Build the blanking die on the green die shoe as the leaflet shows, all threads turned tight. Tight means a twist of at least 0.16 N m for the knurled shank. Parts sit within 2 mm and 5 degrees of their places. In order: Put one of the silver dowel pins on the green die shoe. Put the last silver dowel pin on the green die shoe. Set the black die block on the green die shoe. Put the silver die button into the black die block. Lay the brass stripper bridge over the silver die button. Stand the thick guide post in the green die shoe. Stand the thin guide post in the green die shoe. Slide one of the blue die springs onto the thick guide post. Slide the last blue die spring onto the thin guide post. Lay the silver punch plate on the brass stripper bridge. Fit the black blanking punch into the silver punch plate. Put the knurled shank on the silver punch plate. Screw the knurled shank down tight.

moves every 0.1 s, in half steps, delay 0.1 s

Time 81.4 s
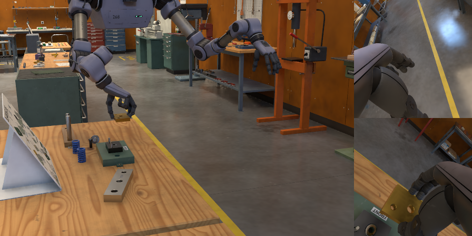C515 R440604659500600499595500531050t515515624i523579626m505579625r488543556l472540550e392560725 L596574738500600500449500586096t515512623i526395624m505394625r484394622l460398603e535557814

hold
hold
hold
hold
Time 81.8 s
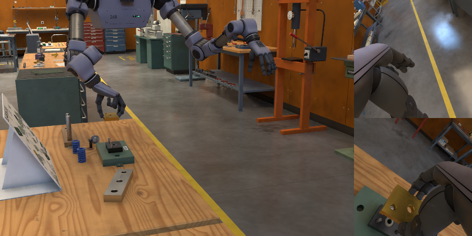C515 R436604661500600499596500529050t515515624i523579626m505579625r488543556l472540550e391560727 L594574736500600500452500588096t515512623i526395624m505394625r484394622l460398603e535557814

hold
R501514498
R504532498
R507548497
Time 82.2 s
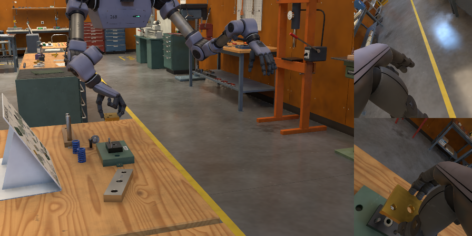C515 R436606660500600499596500529050t515515624i523579626m505579625r488543556l472540550e391560727 L593574736500600500452500588096t515512623i526395624m505394625r484394622l460398603e535557814

R508556495500498500500
R508554495t502533492
R507550497
R503538499
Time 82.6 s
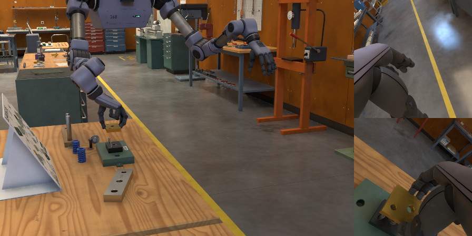C515 R437617660500600500595500530050t515514624i523579626m505579625r488543556l472540550e395558726 L593574736500600500452500588096t515512623i526395624m505394625r484394622l460398603e535557814

R501526498
R501514498
hold
R500498500
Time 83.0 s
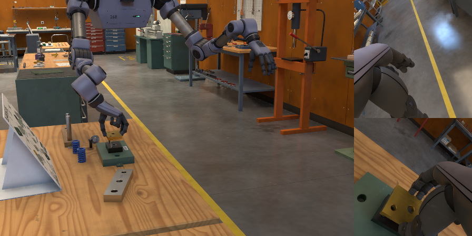C515 R438623660500600500595500530050t514514624i523579626m505579625r488543556l472540550e396557725 L593574736500600500452500588096t515512623i526395624m505394625r484394622l460398603e535557814

hold
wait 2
R499498497
R500496496
hold
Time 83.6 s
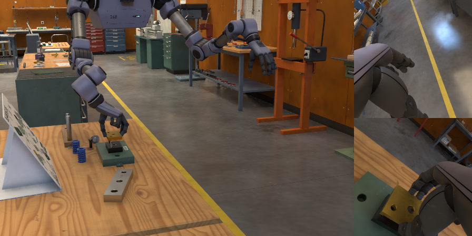C515 R438623660500600500595500530050t514514624i523579626m505579625r488543556l472540550e396557725 L593574736500600500452500588096t515512623i526395624m505394625r484394622l460398603e535557814

hold
hold
R500504500t504534492
R499510502
R501510503
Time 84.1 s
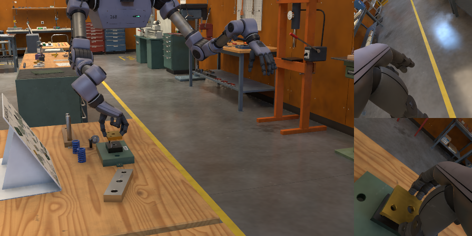C515 R438623660500600500595500530050t514514624i523579626m505579625r488543556l472540550e396557725 L593574736500600500452500588096t515512623i526395624m505394625r484394622l460398603e535557814

R500508500
R501508498
R501508498
R500510500
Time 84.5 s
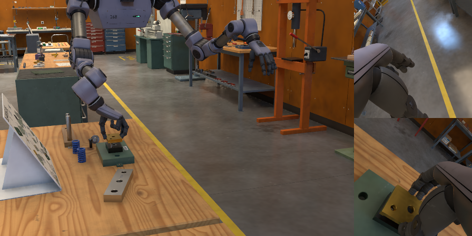C515 R438626660500600500595500530050t514514625i523579626m505579625r488543556l472540550e397557724 L593574736500600500452500588096t515512623i526395624m505394625r484394622l460398603e535557814

R500512500
R498514499
R501514498
R501514498
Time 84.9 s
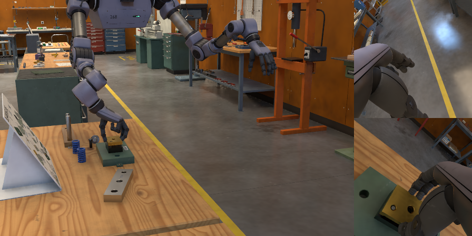C515 R437629660500600500595500530050t514514625i523579626m505579625r488543556l472540550e398556723 L593574736500600500452500588096t515512623i526395624m505394625r484394622l460398603e535557814

R500510500t505534491
R498504499
hold
hold
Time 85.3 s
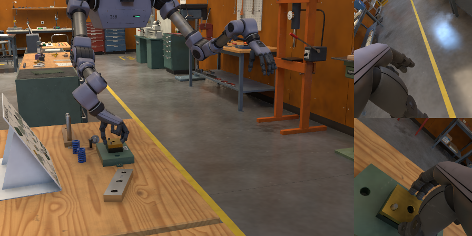C515 R438631660500600499595500530050t515514625i523579626m505579625r488543556l472540550e398555723 L593574736500600500452500588096t515512623i526395624m505394625r484394622l460398603e535557814

R500502500t503526495i499487498m500487497
Rt501509499i500495499m500495499
Rt500499500i500501500m500501500
hold
Ri500501500m500501500
Rt500499500m500501500
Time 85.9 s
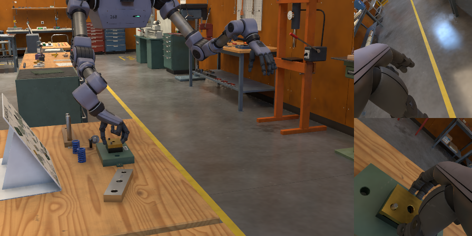C515 R438631660500600499595500530055t515512625i524581625m505581626r488543556l472540550e399555723 L593574736500600500452500588096t515512623i526395624m505394625r484394622l460398603e535557814

Rt500498500i500503500m500503500
Rt500493500i501507500m500506500r500499503l500499503
Rt500493500i501508500m500508500r500498506l500499504
Rt500495500i500504500m500505500r500497506l500499504
Rt500499500m500501500r500499506l500499505
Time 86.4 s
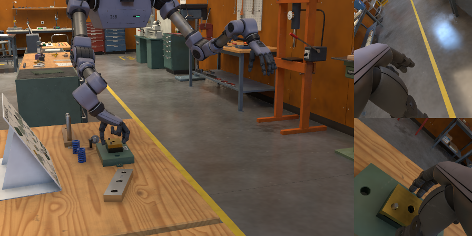C515 R438631660500600499595500530069t515505625i524589625m505589626r489540561l473539554e399555723 L593574736500600500452500588096t515512623i526395624m505394625r484394622l460398603e535557814

Ri500499500r500500504l500499504
R500496500t500501500i500499500m500498500r500500503l500499504
R500480500t500505500i500495500m500495500r500500502
R496464502500498500500t500508500i499492500m500492500
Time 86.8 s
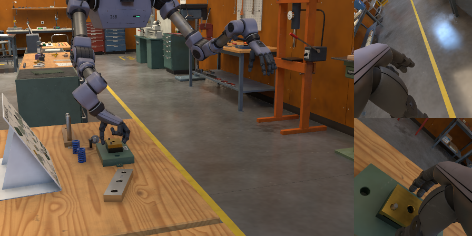C515 R438629660500600499595500530065t515506625i524587625m505587626r489540566l473538559e398556723 L593574736500600500452500588096t515512623i526395624m505394625r484394622l460398603e535557814

R484446511500492500500t500510500i499490500m500490500
R468438523500486500500t500511500i499490500m500490500
R444442539500482500500t500510500i500495500m500495500
R424450553503480499500t500503500i500495500m500494500
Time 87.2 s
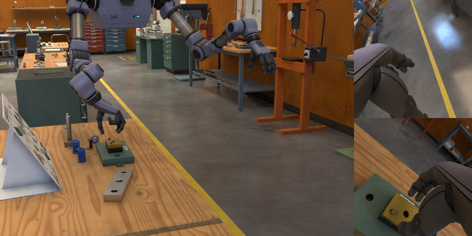C515 R432618664500600498593501538041t515519625i523575626m505575626r489540566l473538559e389561729 L594574736500600500452500588096t515512623i526395624m505394625r484394622l460398603e535557814

R412458561503478499500t500503500i500496500
R412464561503476499500t500503499m500497499
R412466561503476499500t501512498i500494499m500494498r500500497l500500498
R412468561503478499500t500501500i500499500m500499500r500500499l500499500
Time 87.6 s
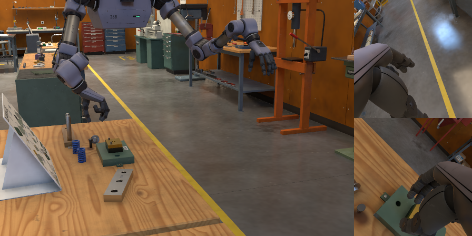C515 R413609677500600499585500552031t516525624i523571625m505570625r489540566l473538559e369564737 L593574736500600500452500588096t515512623i526395624m505394625r484394622l460398603e535557815

R412468561502478501500i500501500m500501501r500500501l500500501
R411468563502476501500m500503501l500500501
R412472561503478499500r500500501
R416478559503480499500
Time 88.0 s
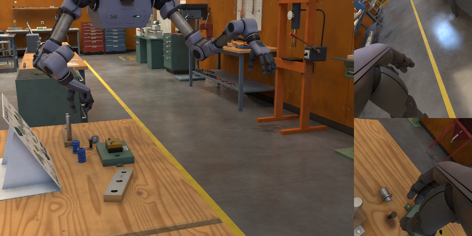C515 R396603689500600498576501565033t515523624i523571625m505571625r489540566l473537560e344558743 L593574736500600500452500588096t515512623i526395624m505394625r484394622l460398603e535557815

R429494548503482499500
R445512537503484499500
R468528523503490499500
R485530510503494499500
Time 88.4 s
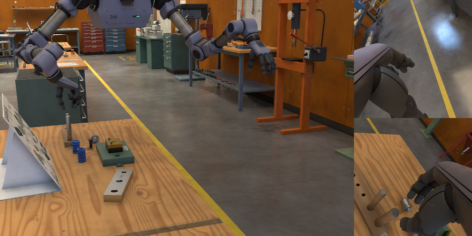C515 R384604697500600499568500573034t515523624i523572625m505571625r489540566l473537559e330549746 L593574736500600500452500588096t515512623i526395624m505394625r484394622l460398603e535557814

R496522502
R500508500
hold
hold
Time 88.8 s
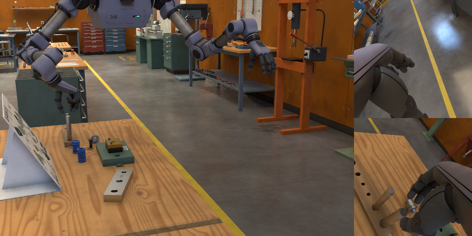C515 R384607698500600500567500574034t515523624i523572625m505571625r489540566l473537559e332551747 L593574736500600500452500588096t515512623i526395624m505394625r484394622l460398603e535557814

R500512500499500502500t500501500i500499500m500499500
R499526502t500502500i500498500m500498500
R501536503t500503500i500499500
R501534503t500508499i500497500m500496499r500500498l500500499
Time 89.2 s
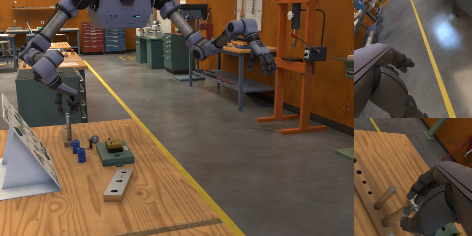C515 R383612698500600500567500574030t515524624i523570625m505570625r489540566l473537559e335554748 L593574736500600500452500588096t515512623i526395624m505394625r484394622l460398603e535557814

R500528500t500501500i500499500m500499500r500500499l500501500
R500520500t500498500r500500501l500500501
R500510500r500500501l500500501
hold
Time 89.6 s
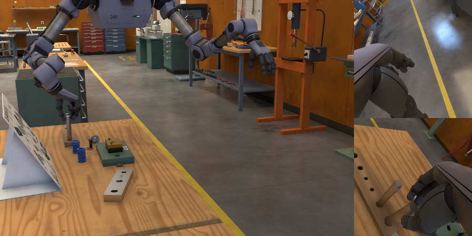C515 R384616698500600500567500574028t515525624i522569625m505568625r489540566l473538560e338557750 L593574736500600500452500588096t515512623i526395624m505394625r484394622l460398603e535557814

hold
Rt500502500i500498500m500498500
Rt500505500i500495500m500495500
Rm500495500
Rt500504500i500495500m500495500
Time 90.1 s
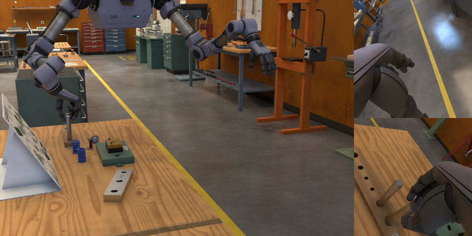C515 R383616698500600500567500574021t515528624i522565625m505564625r489540566l473538560e338557750 L593574736500600500452500588096t515512623i526395624m505394625r484394622l460398603e535557814

Rt500504500i500495500m500495500
Rt500504500i500495500m500495500
Rt500502500i500495500m500495500
Ri500499500m500499500
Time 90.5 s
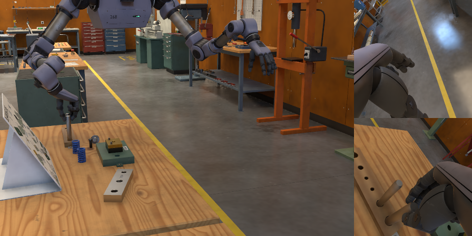C515 R383616698500600500567500574015t515530625i522560626m505560626r489540566l473538560e337556750 L593574736500600500452500588096t515512623i526395624m505394625r484394622l460398603e535557814

Rt501510497i500496498m500496497r500500499l500500499
Rt502519494i499492497m500492496r500500497l500500497
R500500500t502524491i499489496m500489495
R500490500t502522492r500500497l500500497
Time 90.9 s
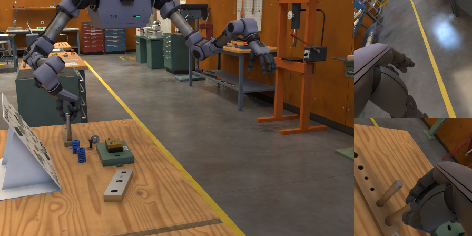C515 R383616698500600500567500574012t515533624i522560625m505559625r489540564l473538557e337557750 L593574736500600500452500588096t515512623i526395624m505394625r484394622l460398603e535557814

R500478500t502522492i499488496m500489495r500500497l500500498
R499466497l500500498
R501458498r500500497l500500498
R500458500
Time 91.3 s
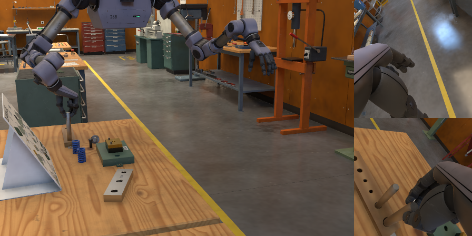C515 R384610698499600500567501574012t515533624i522560625m505559625r489540560l473538555e334553748 L593574736500600500452500588096t515512623i526395624m505394625r484394622l460398603e535557814

R500464500r500501497l500501498
R498478499
hold
R500498500t503522492r500501498l500501498
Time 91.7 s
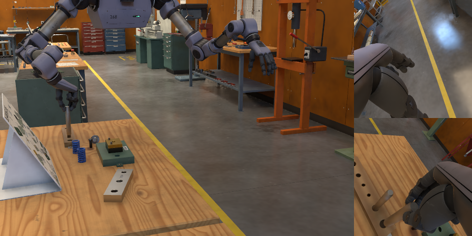C515 R383605698499600500568501574012t515533624i522560625m505559625r488541558l473539553e331550747 L593574736500600500452500588096t515512623i526395624m505394625r484394622l460398603e535557814

hold
R502496497500502500500
R511484490500508500500
R522474478500514500500
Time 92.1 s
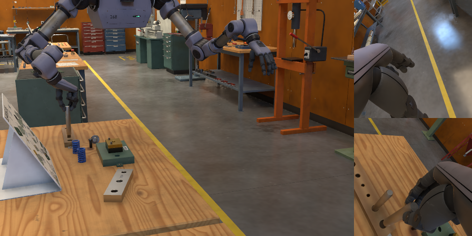C515 R385604697499600500570500571012t515533624i522560625m505559625r488542556l472539551e331549746 L593574736500600500452500588096t515512623i526395624m505394625r484394622l460398603e535557814

R541470459500522500500
R556476445501528498500
R571480433501532498500
R577484425500536500500
